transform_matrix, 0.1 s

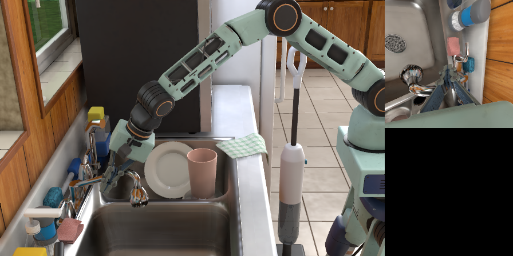R 740 179 1036, 51 -5 -86, 85 13 50, 0. Camera 449 1296 1715, 5 -91 -42, -100 -5 -3
matrix: -0.085 0.855 0.512 0.740 0.991 0.128 -0.049 0.179 -0.108 0.503 -0.857 1.036; gripper: 0.000

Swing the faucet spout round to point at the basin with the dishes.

matrix: -0.112 0.857 0.503 0.720 0.990 0.143 -0.023 0.154 -0.091 0.495 -0.864 1.036
